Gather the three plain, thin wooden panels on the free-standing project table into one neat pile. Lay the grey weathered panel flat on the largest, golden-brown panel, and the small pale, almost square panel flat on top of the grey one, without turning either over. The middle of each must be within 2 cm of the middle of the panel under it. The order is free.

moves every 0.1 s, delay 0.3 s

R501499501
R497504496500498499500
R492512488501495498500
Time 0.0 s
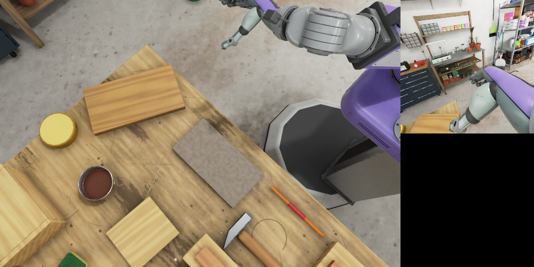C573 R516654360427568500497497600093t515490622i521603619m504605623r487605619l472601598e578635339

R485522478501491497500
R481531470502487497500
R479538464502485497500
R479544461502483498500
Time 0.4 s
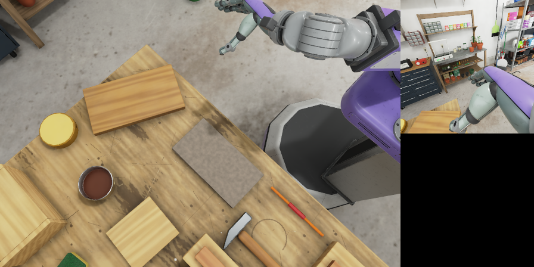C573 R513659355428570496490496599093t515490622i521603619m504605623r487605619l472602598e576638336

R480546460502483498500
R482548460502482498500
R484549460502482499500
R485550460501482500500
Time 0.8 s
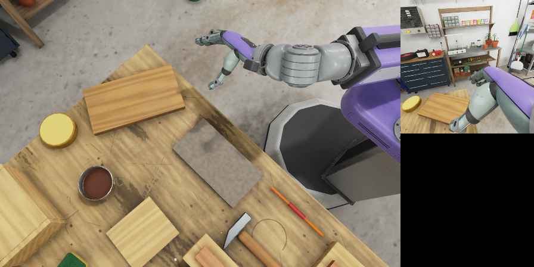C573 R504675340433572484469493595093t515490622i521603619m504605623r487605619l472602598e572651331

R486550461501483500500
R486550461501483500500
R486550460501483500500
R486550460500483501500
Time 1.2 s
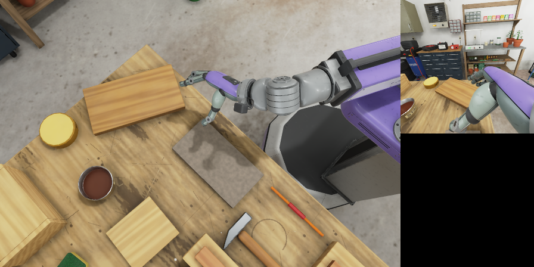C573 R497696323439574471448491585093t515490622i521603619m504605623r487605619l472602598e568667325

R487550461500484501500
R489548462501484501500
R491544466501486501500
R493539470501488502500
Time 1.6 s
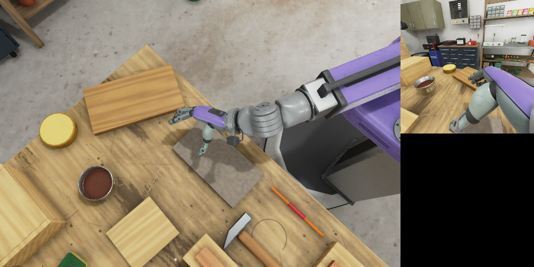C573 R492716306446574459430489571093t515490622i521603619m504605623r487605619l472602598e563684320

R495531478501491501500
R498525487501494501500
R499516494500497500500
R500507498
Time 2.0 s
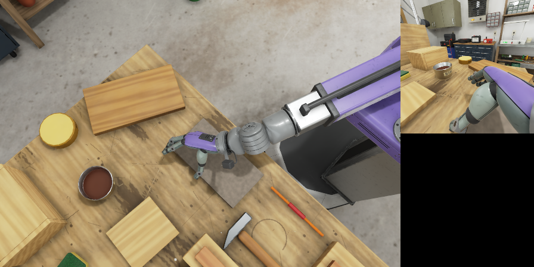C573 R489731295452573452421486559093t515490622i521603619m504605623r487605619l472602598e560695316

hold
hold
R501499501
hold
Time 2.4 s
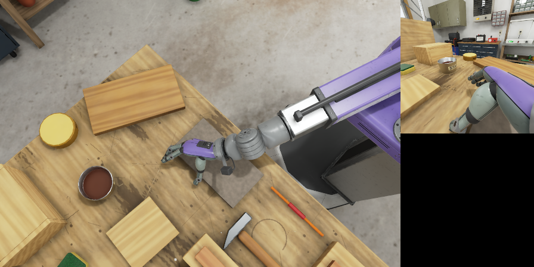C573 R488737292454574451418486556093t515490622i521603619m504605623r487605619l472602598e558701314

hold
R501499501
R501498502
hold
R501499501
hold
Rl500499500
Rl500492504
Rl496492504
Rl495491504
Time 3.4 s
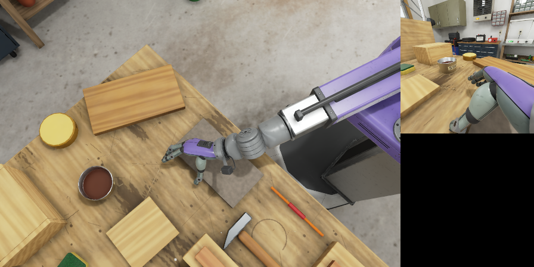C573 R488737292454574451418486556093t515490622i521603619m504605623r487605619l472601598e558701314

Rl497487504
Rl498486504
Rl499486503
Rl500487502
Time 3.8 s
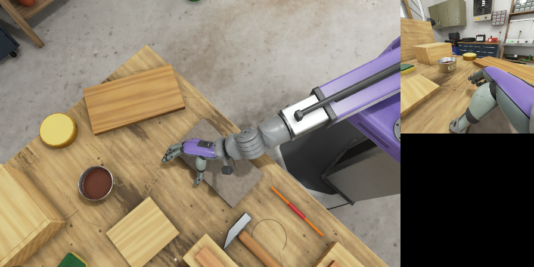C573 R488737292454574451418486556093t515490622i521603619m504605623r487605619l467590603e558701314

Rl502487501
Rl504488500
Rl505488499
Rl505488498
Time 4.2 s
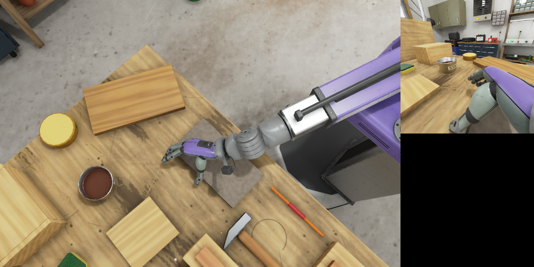C573 R488737292454574451418486556093t515490622i521603619m504605623r487605619l467573607e558701314

Rl505489497
Rl504489497
R500501501l504489496
R500507501l504489495
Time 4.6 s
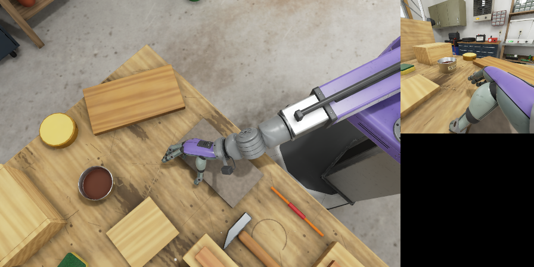C573 R488737292454574451418486556093t515490622i521603619m504605623r487605619l473558605e558701314

R501514502l504490495
R505514506500499500500l504490494
R508511510500500500500l502490493
R509507515501504499500l498490493
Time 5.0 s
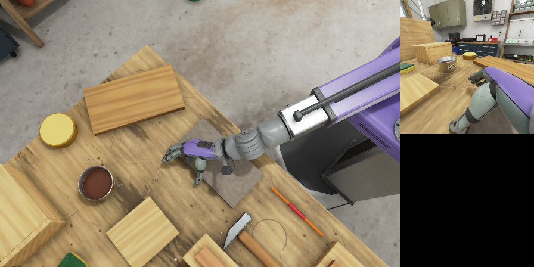C573 R488739293454574451418486556093t515490622i521603619m504605623r487605619l480545599e558703315

R509504520502508497500l497490492
R511502526504512495500l498491492
R514501530505514494500l501494492
R517501533505515493500l499499497
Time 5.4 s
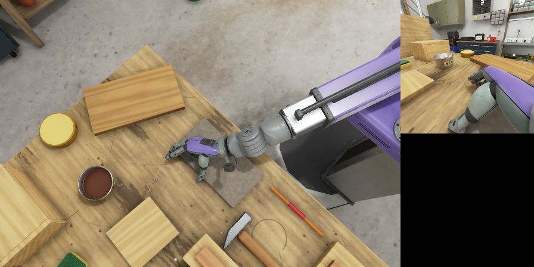C573 R491742297453575454420486559093t518490622i521603619m504605623r489605619l486533589e561705317

R519501533505515493500l498502500
R520500533504516492500t497501500l497502501
R521500530504516492500l499501499
R521500528504515492500
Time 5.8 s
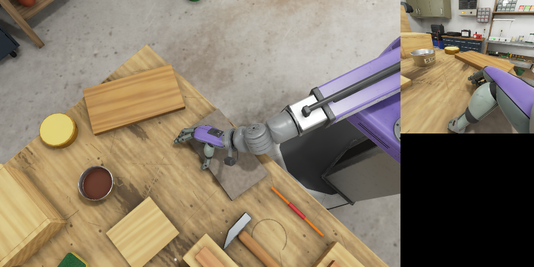C573 R497743310453582468432489572093t518490622i521603619m504605623r490606619l485528583e565701318

R521500524503513493500l500500497
R518500520502511494500t498499500l500500497
R516500516502510495500l500500497
R513500513502508496500l500499496
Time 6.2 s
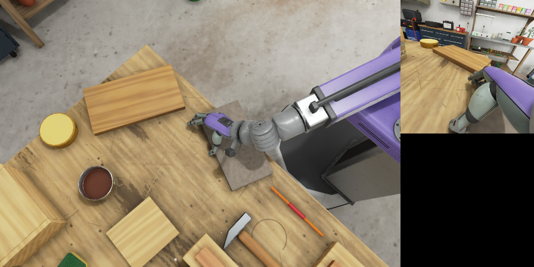C573 R506743321456588481446491584093t517491622i521603619m504605623r488606619l484529582e568698319

R510500509501506497500l500499496
R506499505500503498500l500499496
hold
hold
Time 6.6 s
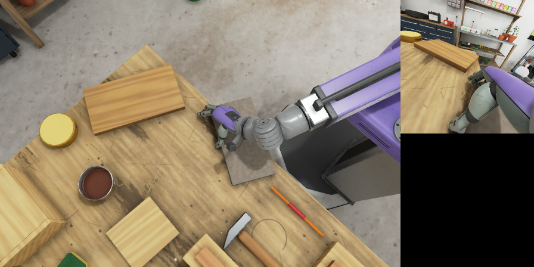C573 R511743326460591488456492589093t516490622i521603619m504605623r488606619l484529578e569697320

R500498501l499501501
R495491503498500499500t499503500i500497501m500496500r499496500l494520526
R490483506496501497500t499507500i500494502m500493500r500492500l488553531
R489482514490503493500t500510500i500491503m500490500r500490500
R492485522485505489500t500510500i500490503m500489500r500489500
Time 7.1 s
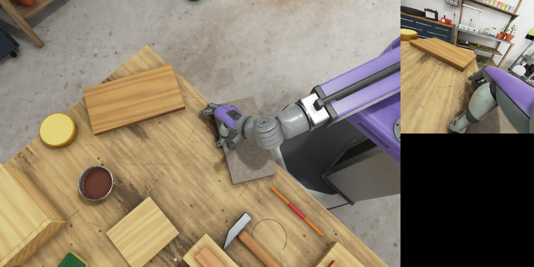C573 R511743327460591488457493590093t516490622i521603619m504605623r488606619l484528575e569696320

R498488527480506486500t500510499i500489502m500489500r500489500
R504490526478505485500t500510500i500489502m500488500r500489500
R510493522477504485500t500511500i500489501m500488500r500489500
R514495520477503485500t500510500i500494500m500495500r500496500
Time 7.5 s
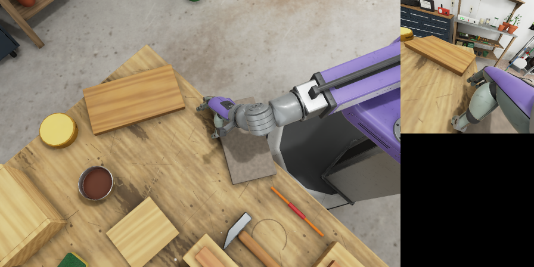C573 R508737333470592475461512592078t515501622i521593622m504594623r488594620l472580607e560685331

R516497520477502484500t500508500i500498500m500495500r500495500
R516501521476501484500t500501500i500499500m500497500r500497500
R514507524476499484500t500499500i500497500
R512512526476498485500t500501500i500498500
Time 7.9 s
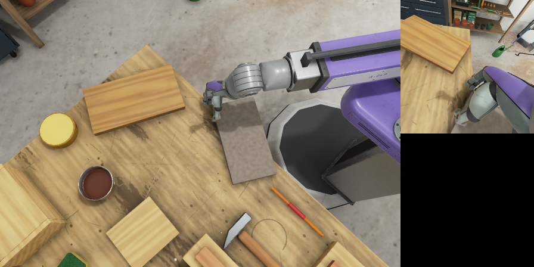C573 R512734340486584448473547584054t515513622i521582623m504582623r488583620l472581606e555679349

R509515526475497487500l500503499
R507515525474497488500t500506499m500498500
R506514522473496490500t501518496i500493500m500495499l500503499
R506513518473496492500t500499500i500500499m500501500
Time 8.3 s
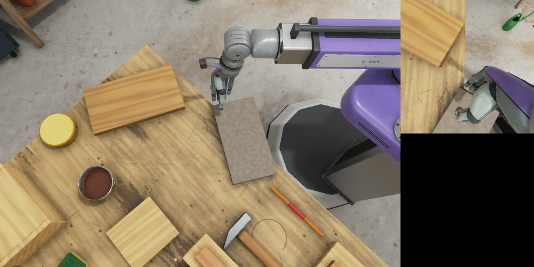C573 R518736348503564423485577563050t515515622i521580623m504579623r488580620l472581606e549684371

R507511514473496493500t500501500i500501500m500500499l500499501
R507510511473496494500t499490502i500503500m500503501l501495501
R508509507474496495500m500501500l500496501
R510510505475496495500
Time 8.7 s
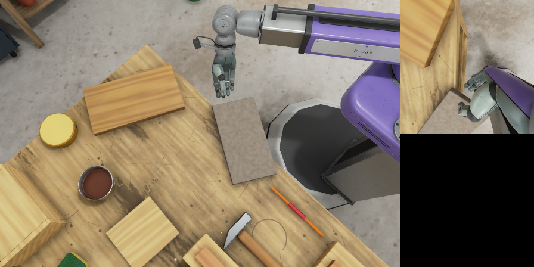C573 R521741355513530405494595529039t515523621i521577623m504577623r488580620l472585605e544698391

R510510502478496495500
R510509500482496496500l500501500
R509508498486497497500
R508507498489498497500
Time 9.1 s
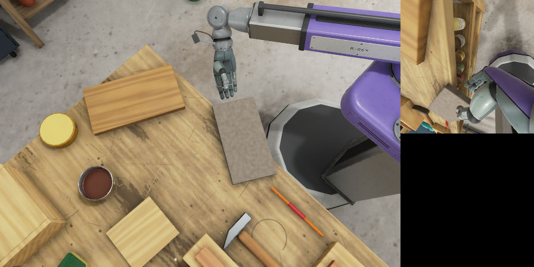C573 R524743358519494402500600494048t515516622i521579623m504579623r488580620l472581606e541714402

R504505499
R502502500498499499500
hold
hold
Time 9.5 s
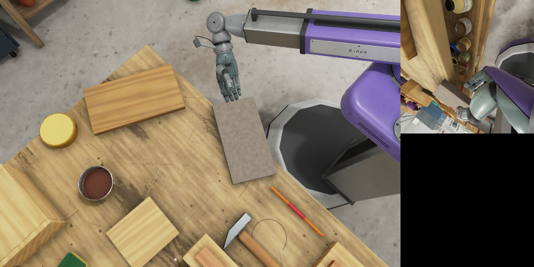C573 R527746357521476405505597476048t515516622i521579623m504579623r488580620l472582606e541722404

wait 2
R501499499
hold
R501499499
hold
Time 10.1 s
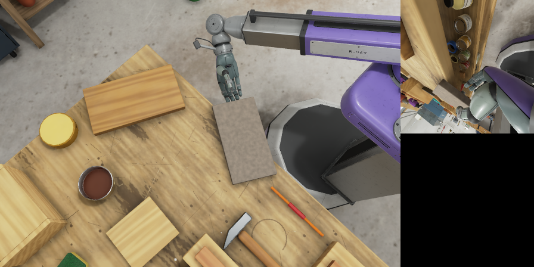C573 R527746357522474406506597475048t515516622i521579623m504579623r488580620l472582606e541724404

hold
R503499493
R505499486
R507500479
R507500477
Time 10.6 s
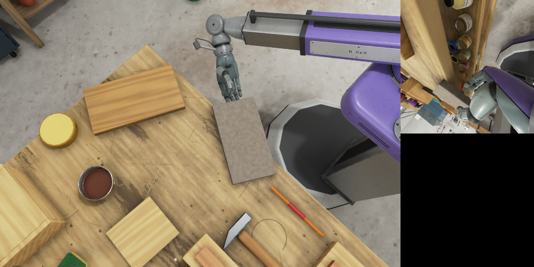C573 R527746356522474406506597475048t515516622i521579623m504579623r488580620l472582606e541724403

R507499476
R507499478
R506499480
R505499483
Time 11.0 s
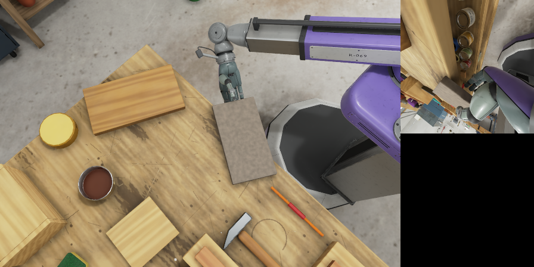C573 R529746348522474406506597475048t515516622i521579623m504579623r488580620l472582606e543724397

R504499486
R504499490
R503499495
hold
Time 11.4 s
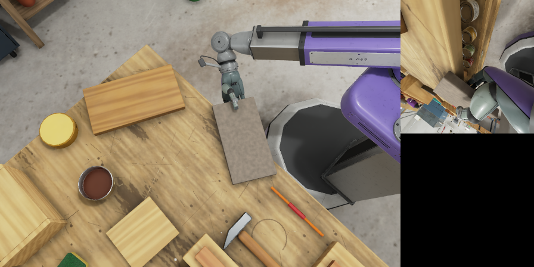C573 R531746339522474406506597475048t515516622i521579623m504579623r488580620l472582606e545724389

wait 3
Rt500508500i500493500m500492500r500493500l500495501
Rt500521500i501493501m499493502r500489500
Rt502530494i501485498m500485496r500489500l500495501
Rt503530492i501485497m500486495
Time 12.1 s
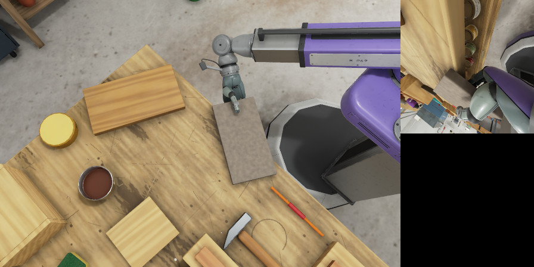C573 R532746338522474406506597475048t515516622i521579623m504579623r488580620l472582606e546723388

Rt505530488i500485497m501486495
Rt506530486i499485496m501486494
Rt505530486
Rt504531485
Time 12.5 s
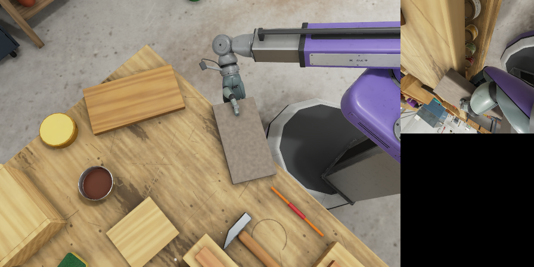C573 R532746338522474406506597475017t515535621i523566622m504566621r488568620l473576607e546723388

hold
hold
R500495500t503532484
R500489500
R501482500
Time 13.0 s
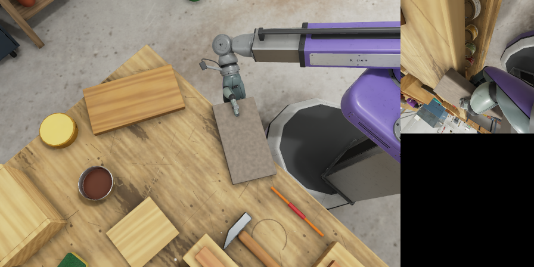C573 R532746338522474406506597475015t515535622i523566622m504565621r488568620l473576607e546723388

R502478500
R501478500
R501481500t505531484
R501488500
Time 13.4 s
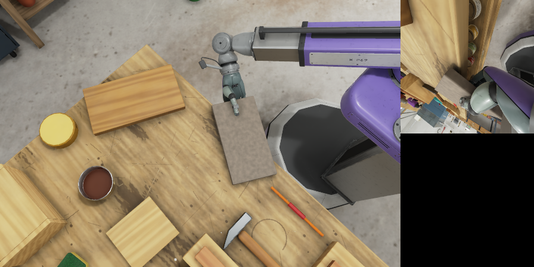C573 R532742338522475406506597475016t515536622i523567623m504567621r488568620l473576607e546718388

Rt504531484
Rt503531484
Rt502531484
Rt501531484
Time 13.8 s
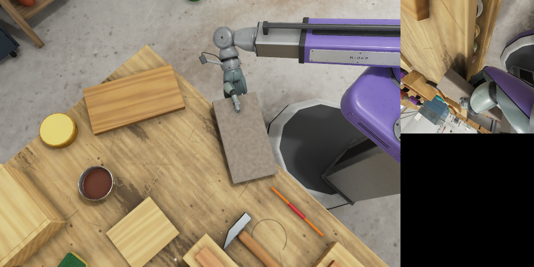C573 R532736338522475406506597476016t516536622i523567623m504566621r488568620l473576607e547714387

R500497501498502500500
R499494503498505500500
R497492505499509500500
R494492507499513501500
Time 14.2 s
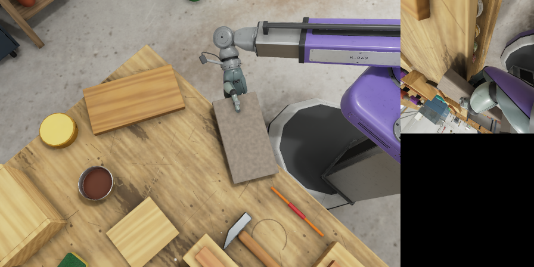C573 R532736338522475406506597475016t515536622i523567623m504566621r488568620l473576607e547714388

R491493508499516502500
R488493509499518502500
R485492510499519502500
R483491511499519502500
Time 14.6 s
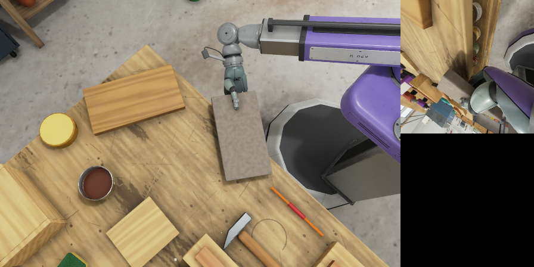C573 R529733340509474404501597474016t515536622i523567623m504567621r488568620l473576607e552712390

R482491512499519502500
R482492511499519501500
R482492511499519500500
R482492511498519500500
